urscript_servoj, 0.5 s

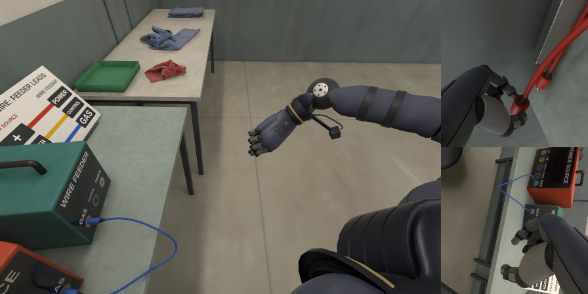R joints 109 94 -117 113 -55 56 57, 436 -361 229, 62 12 -77, -36 92 -15, 22, tips 15 21 124, 15 73 126, 6 43 74, -10 40 66, -21 39 59. L joints -8 54 36 57 1 -58 8, 224 889 98, -54 38 -75, -58 -82 0, 10, tips 17 -30 124, 18 -64 125, 7 -45 63, -10 -43 56, -22 -41 51. Torso joints 757. Base. Head -31 46. Camera 119 -42 670, 59 -36 -72, -52 -85 0
servoj([1.8944, 1.6484, -2.0443, 1.9663, -0.9648, 0.9713, 0.9947]) # right
rq_move(196) # right
set_thumb([0.015, 0.021, 0.124]) # right
set_index([0.015, 0.073, 0.126]) # right
set_middle([0.006, 0.043, 0.074]) # right
set_ring([-0.010, 0.040, 0.066]) # right
set_little([-0.021, 0.039, 0.059]) # right
servoj([-0.1461, 0.9467, 0.6235, 0.9932, 0.0217, -1.0064, 0.1393]) # left
rq_move(229) # left
set_thumb([0.017, -0.030, 0.124]) # left
set_index([0.018, -0.064, 0.125]) # left
set_middle([0.007, -0.045, 0.063]) # left
set_ring([-0.010, -0.043, 0.056]) # left
set_little([-0.022, -0.041, 0.051]) # left
set_torso([0.757])
set_base([0.000, 0.000, 0.0000])
set_head([-0.5491, 0.7985])

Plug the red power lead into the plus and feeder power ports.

servoj([1.8670, 1.6486, -2.0079, 1.9661, -0.9620, 0.9790, 0.9995]) # right
rq_move(195) # right
set_middle([0.006, 0.044, 0.073]) # right
servoj([-0.1483, 0.9491, 0.6293, 1.0010, 0.0258, -1.0159, 0.1329]) # left
rq_move(255) # left
set_thumb([0.020, -0.058, 0.113]) # left
set_index([0.020, -0.036, 0.113]) # left
set_middle([0.007, -0.044, 0.063]) # left
set_ring([-0.010, -0.044, 0.055]) # left
set_little([-0.021, -0.041, 0.051]) # left
set_torso([0.805])
set_base([0.000, 0.000, -0.0001])
